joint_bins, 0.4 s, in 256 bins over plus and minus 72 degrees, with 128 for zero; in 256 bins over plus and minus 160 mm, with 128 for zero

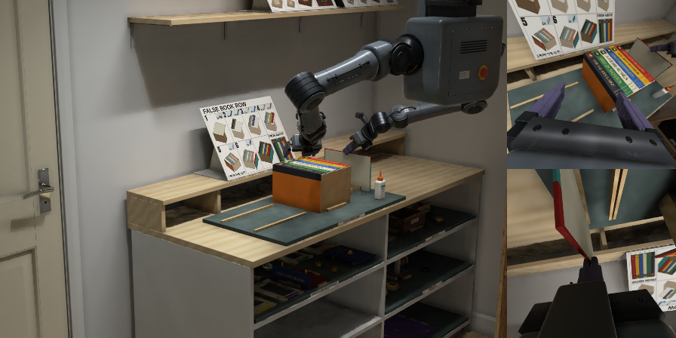R joints 35 38 -63 88 -9 -42 -112, 630 -176 176, 74 12 -66, -17 99 -1, 2. L joints 6 79 -52 127 7 -23 -118, 436 263 265, 74 -37 -56, -44 -90 0, 94. Torso joints 699. Base. Camera -1673 2153 911, 76 -60 -24, -62 -78 0

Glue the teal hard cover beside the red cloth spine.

131 126 130 142 120 112 133 1 128 128 128 128 128 128 128 255 128 128 128 128
